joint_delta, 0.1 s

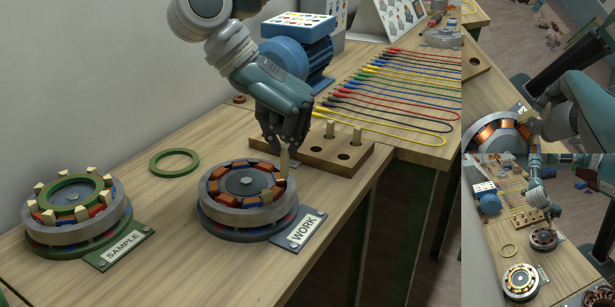R joints 99 18 -105 86 126 -106 -132, 440 -23 120, -1 -2 -100, -94 -34 1, 1, tips 15 35 124, 16 57 126, 7 45 63, -10 43 56, -22 41 51. Torso joints 606. Base. Camera 180 419 418, 54 -66 -51, -79 -60 -6

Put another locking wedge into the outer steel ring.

R493491500494495502497499t501512496i502489496m500500500r500501500l501499501 B500500500
